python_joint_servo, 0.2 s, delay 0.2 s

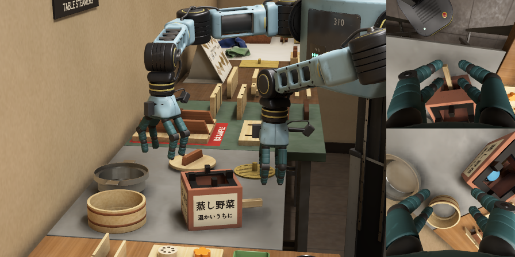R joints 88 22 -95 75 -91 83 122, 540 -87 1005, 0 0 -100, -36 93 0, 68, tips 18 -42 131, 19 42 131, -19 42 131, -19 -42 131. L joints 93 35 -112 124 -101 71 151, 340 79 955, 1 -2 -100, 50 87 -1, 25, tips 19 21 131, 19 -21 131, -19 -21 131, -19 21 131. Torso joints 787. Base. Camera 1153 1245 1471, -44 -85 -27, -89 46 -1
right.servo_j([1.528, 0.387, -1.660, 1.316, -1.581, 1.456, 2.131])
right.gripper.move(0.068)
right.move_thumb(0.018, -0.042, 0.131)
right.move_index(0.019, 0.042, 0.131)
right.move_middle(-0.019, 0.042, 0.131)
right.move_ring(-0.019, -0.042, 0.131)
left.servo_j([1.620, 0.604, -1.958, 2.171, -1.763, 1.237, 2.642])
left.gripper.move(0.025)
left.move_thumb(0.019, 0.021, 0.131)
left.move_index(0.019, -0.021, 0.131)
left.move_middle(-0.019, -0.021, 0.131)
left.move_ring(-0.019, 0.021, 0.131)
torso.move(0.787)
base.move(0.000, 0.000, 0.000)

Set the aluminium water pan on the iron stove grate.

right.servo_j([1.466, 0.557, -1.674, 1.213, -1.602, 1.385, 1.954])
right.gripper.move(0.067)
left.servo_j([1.635, 0.626, -1.957, 2.198, -1.735, 1.254, 2.619])
left.gripper.move(0.026)
left.move_ring(-0.019, 0.022, 0.131)
